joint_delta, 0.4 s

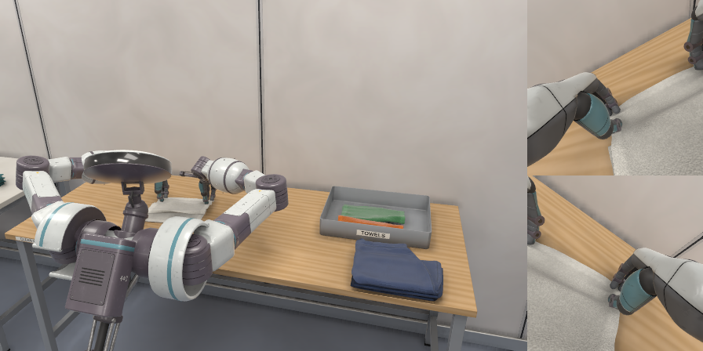R joints 129 18 -95 81 58 -64 67, 919 98 822, 3 5 -100, 99 11 4, 14, tips 22 42 151, 30 75 153, 6 79 153. L joints -37 125 66 96 65 -50 62, 892 324 822, 6 -6 -100, -99 -12 -5, 14, tips 22 -43 151, 30 -75 153, 6 -78 153. Torso joints 253. Base. Camera -904 -743 1799, 88 27 -40, 28 -96 -2

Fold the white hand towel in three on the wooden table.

R498502499506496499505489t500507498i500494500m500496500 L499498499505493501506489t501493498i500504499m500504500 B500500500
